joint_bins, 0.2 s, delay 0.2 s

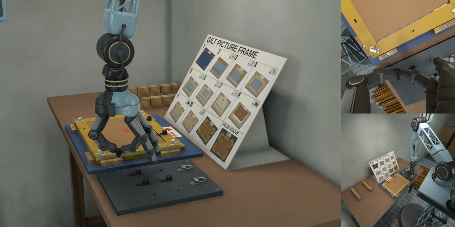R joints 28 61 -6 130 -26 -12 29, 410 -228 55, 1 0 -100, 83 -56 1, 8, tips 0 -18 157, 30 98 175, 0 13 160, -30 97 175. Torso joints 821. Base. Camera 26 -1308 538, 42 85 -31, 90 -45 0

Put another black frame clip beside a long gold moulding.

107 129 121 136 123 118 87 0 128 128 128 128 128 128 128 128 128 128 128 128 128 128 128 128
